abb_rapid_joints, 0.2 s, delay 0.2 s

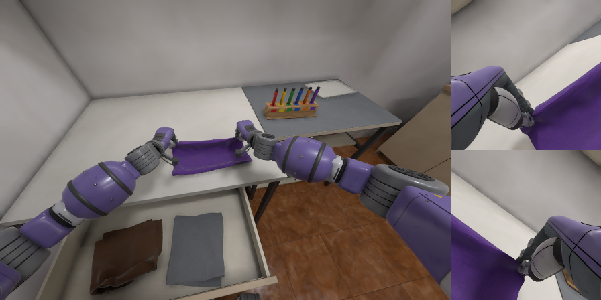R joints 78 32 -79 86 -4 -39 76, 648 -59 866, 46 13 -88, 84 24 48, 0, tips 15 40 124, 22 50 126, 3 50 125, -13 47 122. L joints 48 44 -42 101 -4 -43 60, 605 217 868, 48 -1 -87, -87 2 -48, 0, tips 13 -37 126, 20 -50 125, 4 -49 125, -13 -47 122. Torso joints 448. Base. Head 0 49. Camera 157 0 1330, 66 0 -75, 0 -100 0
T_ROB_R: MoveAbsJ [77.9,32.4,-78.9,86.5,-4.1,-38.6,76.2], vmax, fine, tool0;
T_ROB_R: g_MoveTo 0.0;
T_ROB_R: Set_thumb [14.5,40.1,123.8];
T_ROB_R: Set_index [22.2,50.5,125.7];
T_ROB_R: Set_middle [3.1,50.1,125.1];
T_ROB_R: Set_ring [-12.7,46.8,121.7];
T_ROB_L: MoveAbsJ [48.1,43.5,-41.8,101.1,-4.4,-43.0,59.8], vmax, fine, tool0;
T_ROB_L: g_MoveTo 0.0;
T_ROB_L: Set_thumb [12.7,-36.5,125.8];
T_ROB_L: Set_index [19.9,-49.7,125.4];
T_ROB_L: Set_middle [3.9,-49.2,125.3];
T_ROB_L: Set_ring [-12.6,-47.4,121.5];
Set_torso [448.2];
Set_base [0.0,0.0,0.0];
Set_head [0.1,48.7];

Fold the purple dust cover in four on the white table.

T_ROB_R: MoveAbsJ [74.4,30.2,-76.3,82.1,-12.0,-35.6,79.9], vmax, fine, tool0;
T_ROB_R: Set_thumb [22.3,83.3,96.0];
T_ROB_R: Set_index [17.1,21.7,109.8];
T_ROB_R: Set_middle [4.8,37.2,117.4];
T_ROB_L: MoveAbsJ [46.0,40.8,-40.1,96.4,-10.8,-37.6,62.1], vmax, fine, tool0;
T_ROB_L: Set_thumb [17.2,-60.5,117.2];
T_ROB_L: Set_index [19.6,-37.0,120.0];
T_ROB_L: Set_middle [4.5,-43.4,122.3];
T_ROB_L: Set_ring [-12.6,-47.7,121.7];
Set_base [0.1,0.0,0.0];
